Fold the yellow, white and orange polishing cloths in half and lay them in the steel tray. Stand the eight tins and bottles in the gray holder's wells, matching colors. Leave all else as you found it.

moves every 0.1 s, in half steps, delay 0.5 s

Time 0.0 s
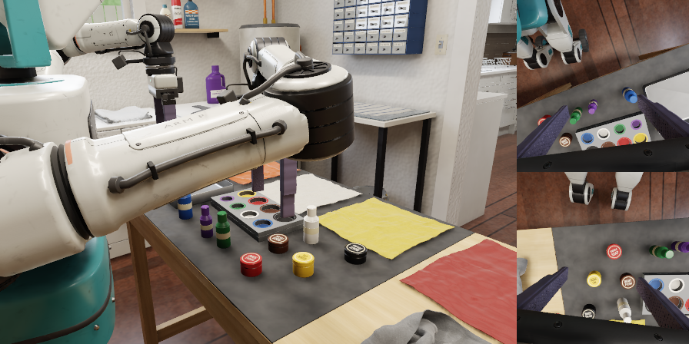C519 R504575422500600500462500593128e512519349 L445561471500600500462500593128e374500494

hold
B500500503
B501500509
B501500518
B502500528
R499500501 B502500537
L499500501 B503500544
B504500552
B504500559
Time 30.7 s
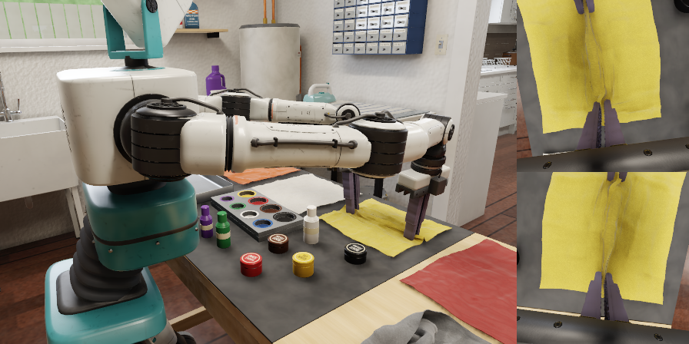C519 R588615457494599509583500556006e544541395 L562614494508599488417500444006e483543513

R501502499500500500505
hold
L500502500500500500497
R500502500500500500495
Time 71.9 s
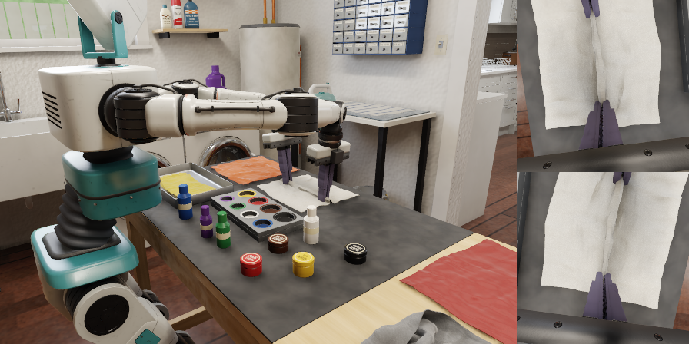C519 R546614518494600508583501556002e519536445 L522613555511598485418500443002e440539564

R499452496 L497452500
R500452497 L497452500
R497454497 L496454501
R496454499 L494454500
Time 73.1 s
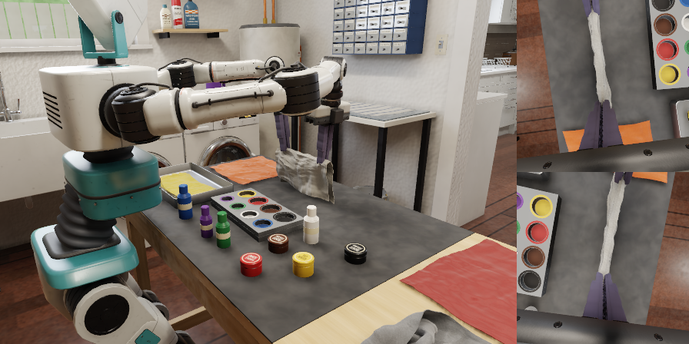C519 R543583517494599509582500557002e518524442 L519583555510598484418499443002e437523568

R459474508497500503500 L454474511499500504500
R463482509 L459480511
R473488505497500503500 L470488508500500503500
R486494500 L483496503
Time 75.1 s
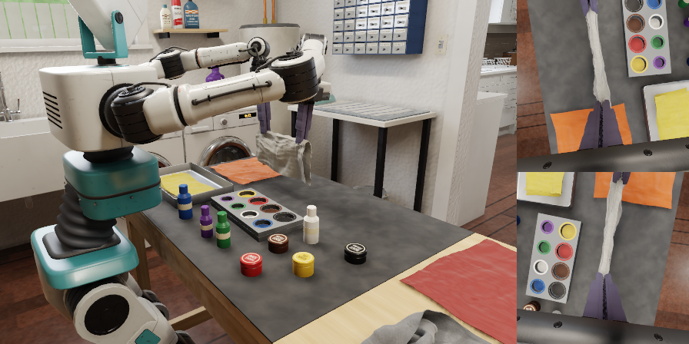C519 R529571520489599506582505557002e517518444 L504571557506598483418495443002e427516582

R457494519497500503500 L455494521499500504500
R444494524496500504500 L442492525499500504500
R438494524496500504500 L437492525499500507500
R438494524496500504500 L435494524499500507500
R438494521496500504500 L435496521499500507500
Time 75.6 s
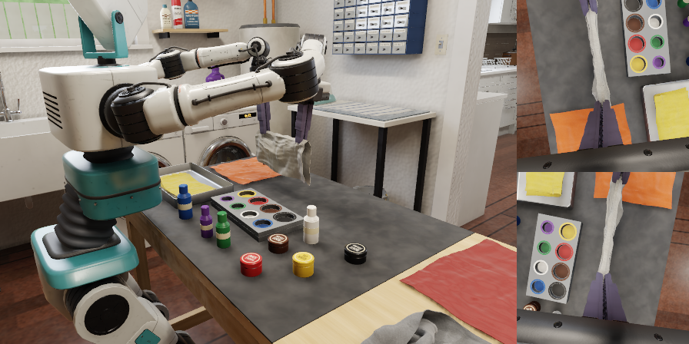C519 R528571520489599506582505557002e517518444 L503571557505598482418494443002e426516583

R438496518496500504500 L437496520499500507500
R437498517497500506500 L435498518499502507500
R437498517497500506500 L437498517497502509500e455496526
R437500514496500504500 L437498514497500509500
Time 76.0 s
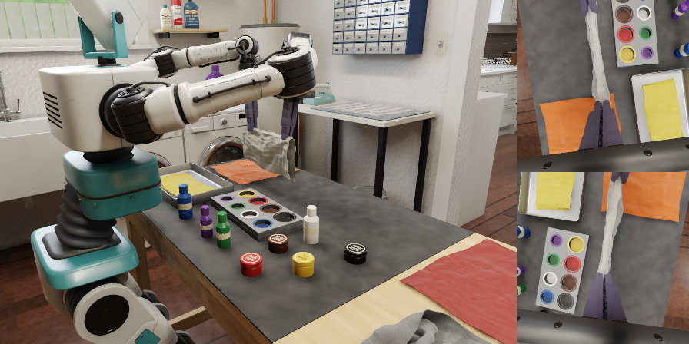C519 R516570525487599504582509557002e516516449 L491569562502598481418491443002e418515592

R438500512496500504500 L437498514499500507500
R437500511496500504500 L437500511499500507500
R438500510497500506500 L437500511499500507500
R438500507497500506500 L437500508497500506500
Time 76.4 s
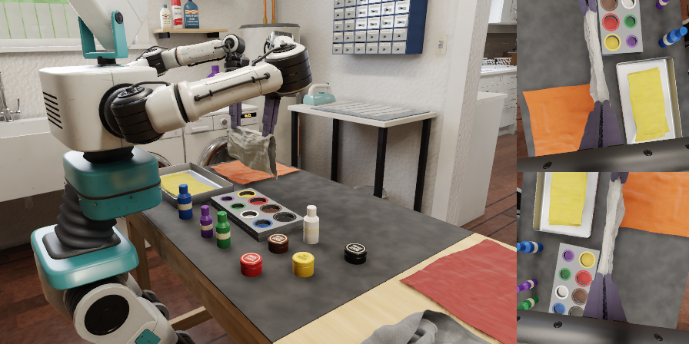C519 R503568529484599501582513556002e515515454 L477568566499598480418488444002e407515599

R436502505496500504500 L438500507496500507500
R435502504494498506500 L435500507496502510500
R435502504495500509500 L434500505496502510500
R431506503493500510500e491498524 L431504503496500510500
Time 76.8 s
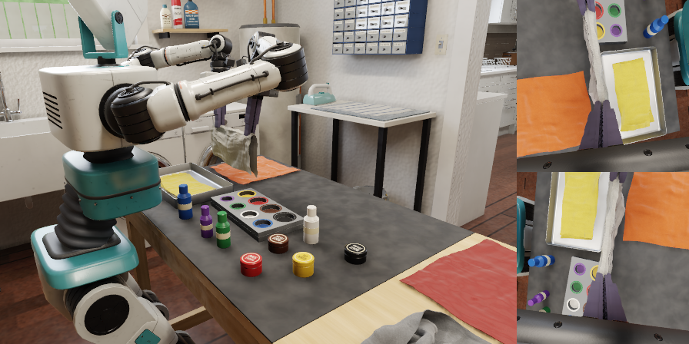C519 R489568532481598499581517556002e513514459 L464568568494598479419483444002e397515605

R428508500493500510500 L428506503495500511500
R426508499493500510500 L428508503493500510500
R428512497493500510500 L429510498493500510500
R431514494493500510500 L431512497495500511500e452506504
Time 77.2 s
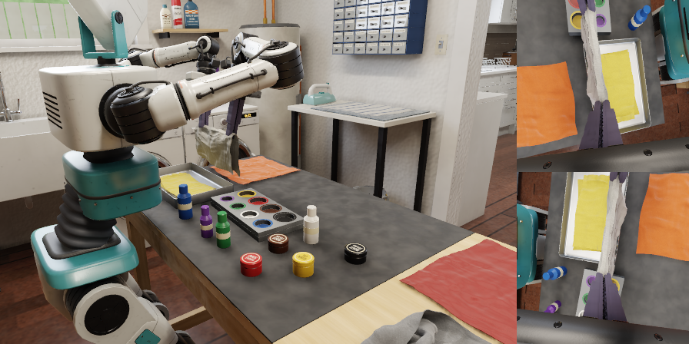C519 R475568533477597496580521556002e512513464 L450567570490597476420478445002e386516608

R433514491493500510500 L433514494495500511500
R437516484493498510500 L439514488496502510500
R444520480495500509500 L446518484496502510500
R453526477496500507500 L453526480495500509500
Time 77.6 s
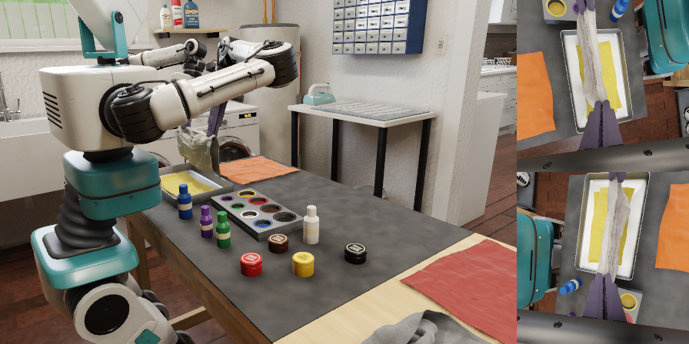C519 R460569533470595492579529554002e509513470 L434569570484595472421470446002e375519611

R460532475494500506500 L460532478496500507500
R468534478496500504500 L470532482
R480530483 L480528489
R490518490 L490516493499500501500
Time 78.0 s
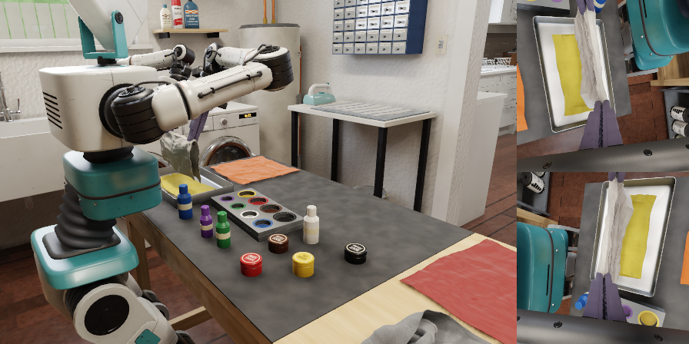C519 R446572532464592488577537553002e508516475 L420571568478592468424463447002e364521611

hold
hold
hold
hold
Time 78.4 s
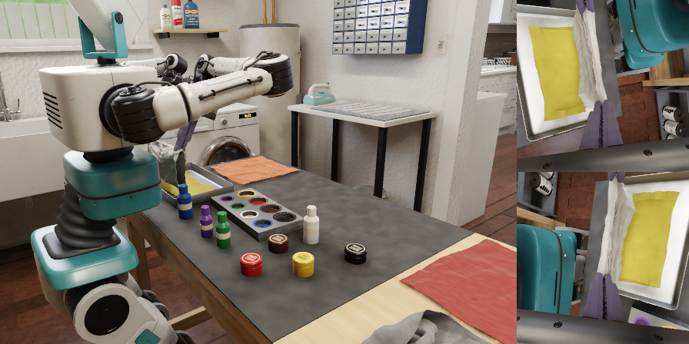C519 R437579527460591485575541551002e508520476 L411578564474590465425458448002e358525612

hold
hold
hold
hold
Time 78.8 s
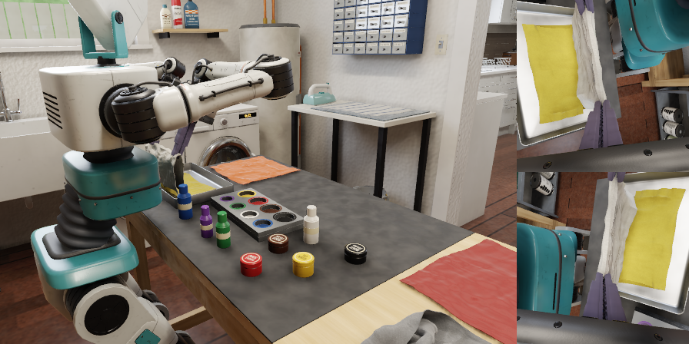C519 R436581526460591485575541551002e508521476 L410580563473590465426458449002e357526611

hold
R499506499499498501500 L501508501
R500512500 L503516503
R503516503 L506520506
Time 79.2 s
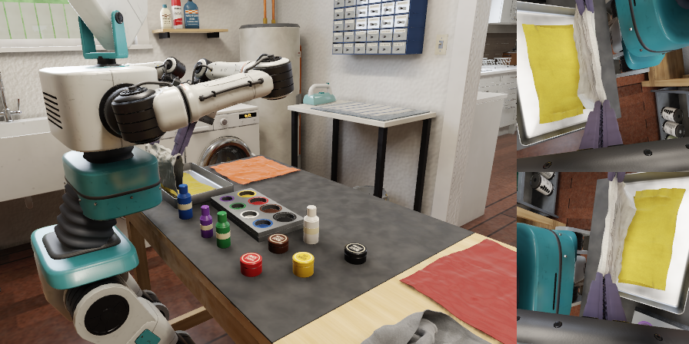C519 R436581526460590485575541551002e508521476 L410580563473590465426458449002e357526611

R507516504499500501500 L511520508
R516514510 L520518514
R526514516 L527514518
R527516518499500501500 L527514518500500503500
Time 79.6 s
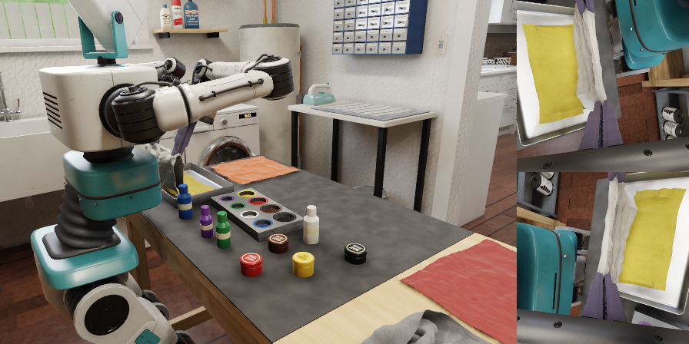C519 R436581526460590485575542552002e508521476 L410580563473590465426458448002e357526611

R523518514 L523518517
R521520512497498503500e499508504 L521520515500500503500e521498501
R520520514 L520520514
R519520512499500501500 L520520514499500501500
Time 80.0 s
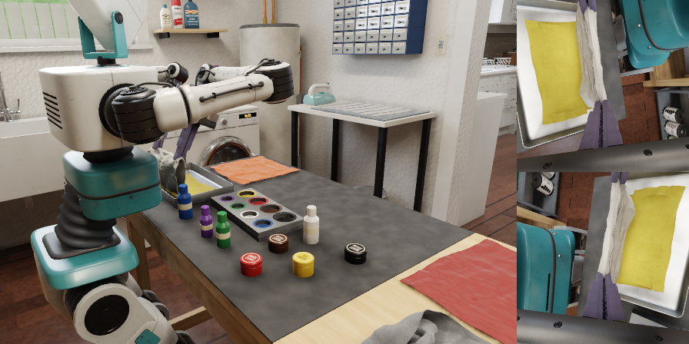C519 R437584528459590484574543551002e508523477 L412584564473590465426457449002e359528612

R517522511499500501500 L519522512499500501500
R517524511497500503500 L517522514499500501500
R519524512 L517522514500500503500
R520522511499500501500 L519524512499502504500
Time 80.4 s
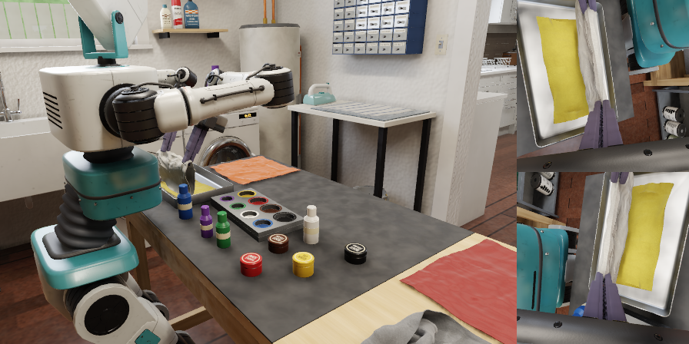C519 R443588531458589483573545551002e508526477 L418588568471589464427455449002e365528612

R520522511497500503500 L519524512
R519524512 L517522514499500501500
R517524511499500501500 L517522514499500501500
R517522511499500501500 L519522512500500503500
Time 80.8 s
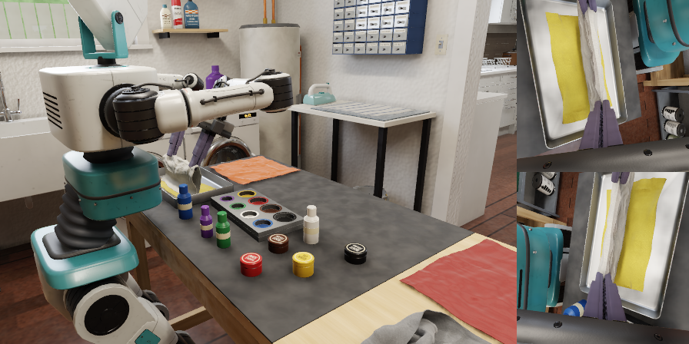C519 R447593534456588482572547551002e508529478 L422593571470588463427454449002e369530613

R520522511497500503500 L519522512500500503500
R520522511 L516524512497500503500
R519522512499500501500 L516524512
R517524511499500501500 L517522514500500503500
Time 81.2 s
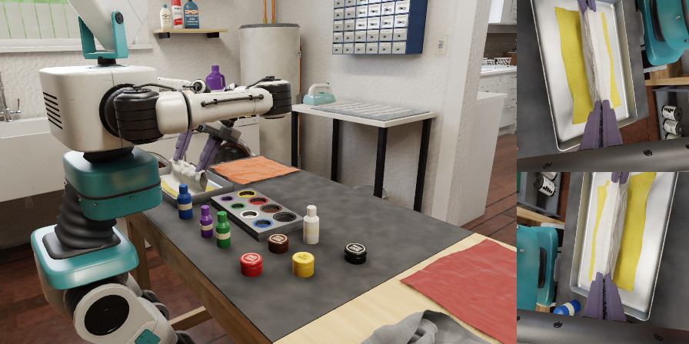C519 R451598537454587480571549550002e507533480 L426598574468586461428451450002e374532612

R517522511497500503500 L517522514500500503500
R514518508 L513518510
R510512507 L507512507499500501500
R506506503500500500500 L504506504
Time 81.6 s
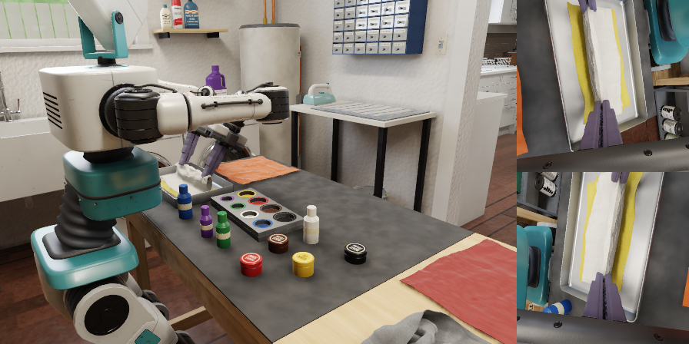C519 R455603540452585479570551549002e506537481 L430603577466585460429449451002e379535612

hold
hold
hold
R500500500500500500514 L499500501503500500514
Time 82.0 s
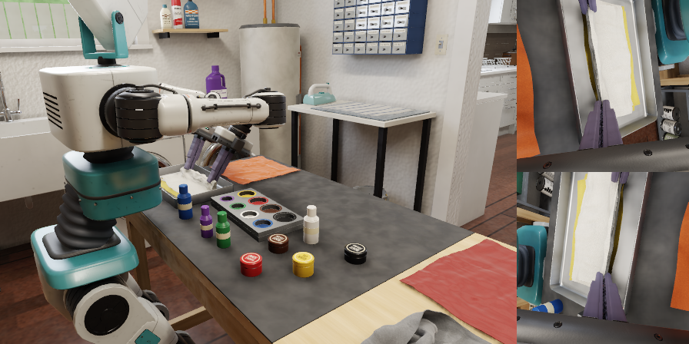C519 R459608542451584478569554548002e505540484 L434608579465584459430447452002e384537611

hold
hold
hold
hold
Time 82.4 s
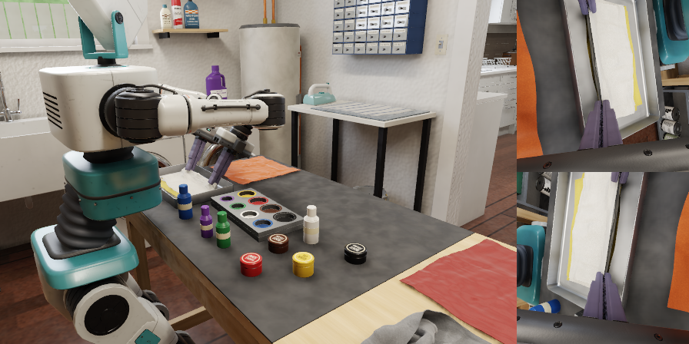C519 R459609542450584478569554548002e504541484 L434609579464584458431446452002e385537611

hold
R501496501 L503496500
R504492501 L506492503
R507486504 L507486507
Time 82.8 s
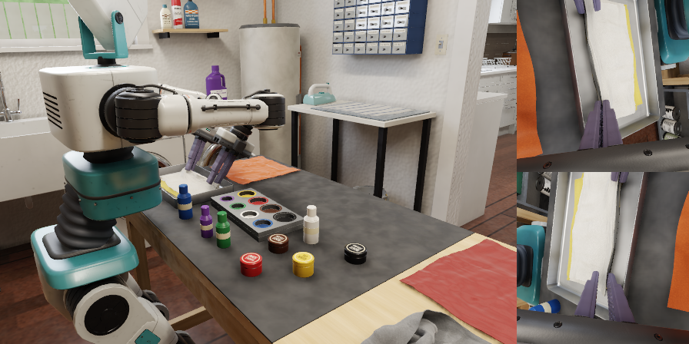C519 R459609542450584478569554548016e504541484 L434609580464584459431447451008e384537611

R513478507 L509480511
R517470508500500500504 L512472514500500500504
R521464510 L516464515
R524460509500500500510 L517458519500502500510
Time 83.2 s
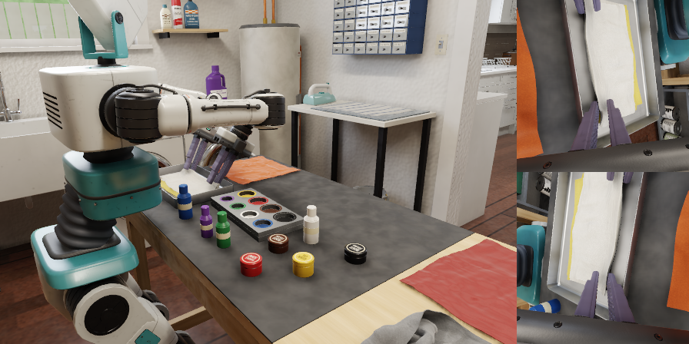C519 R460608543450584478569554548016e504541484 L434608580464584459431447451016e385537611

R526456511 L519456521
R523460511500500500512 L517460519500500500509e517476494
R520468508 L514468517
R513480504e496486507 L510478510
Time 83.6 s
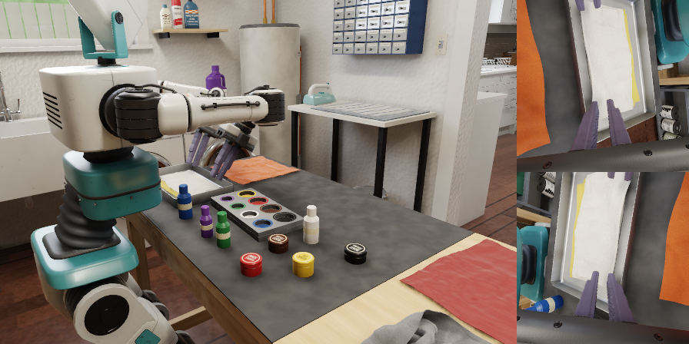C519 R463603544450584478569554548016e504538484 L437603583464584459431447451016e386535611

R506490503e497488506
R500500500
hold
hold
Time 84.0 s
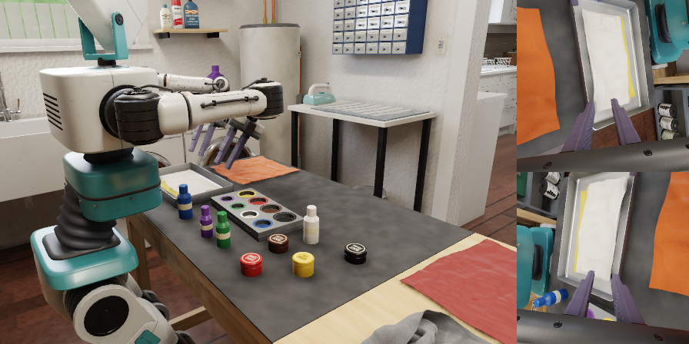C519 R468594546450584478569554548032e503534486 L440594587464584459430447452031e390531610

R510498510504500496500 L510498510501500496500
R524498521507500493505 L524498518505500491505
R537500533510500487500 L539500529510500487500
R546502542514502483508 L549500536512500484509
